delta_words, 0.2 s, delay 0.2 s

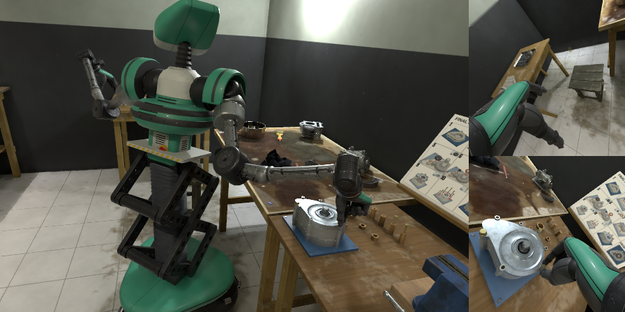R 338 477 695, 0 100 1, 70 0 72, 0, tips 14 36 125, 16 58 126, 7 45 71, -10 41 64, -22 40 58. L -686 355 1649, 0 100 0, -50 0 -86, 96, tips 15 12 123, 21 -106 124, 4 -106 125, -13 -107 122, -28 -104 102. Base. Camera 581, 2 39 92, 100 -6 0

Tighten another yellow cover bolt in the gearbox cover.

R right 0 open 5t496497500i506503500m500500499r500500500l500500500 B500500500
